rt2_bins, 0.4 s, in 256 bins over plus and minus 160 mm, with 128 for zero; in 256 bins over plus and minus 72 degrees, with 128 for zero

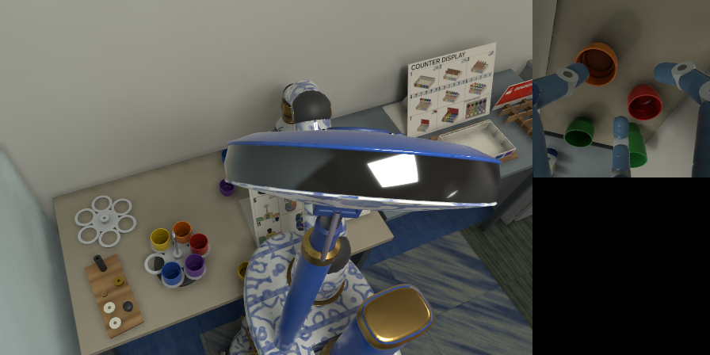R 559 -147 100, 0 0 -100, 99 -15 0, 70, tips 0 -43 146, 37 21 146, -37 21 147. Base. Camera -281 382 1298, 51 -28 -82, -39 -92 7

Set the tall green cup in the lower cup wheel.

0 128 128 128 128 128 128 129 128 128 128 128 128 128 128 128 128 155 121 128
